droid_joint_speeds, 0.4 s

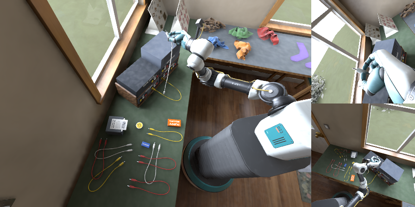R joints 43 49 111 -13 -106 132, 447 -587 568, 86 -46 -23, -51 -83 -22, 1, tips 17 35 106, 18 57 108, 7 45 64, -10 43 56, -22 42 51. Torso joints 366. Base. Camera 658 54 1054, -13 -46 -88, -98 20 3

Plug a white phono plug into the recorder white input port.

[0.41, -0.02, -0.07, 0.16, 0.07, -0.22, 1.00, 0.000, 0.000, 0.000, 0.000, 0.000, 0.000, 0.000, 0.000, 0.000, 0.000, 0.000, 0.000, 0.000, 0.000, 0.000, 0.000, 0.000, 0.000, 0.000]
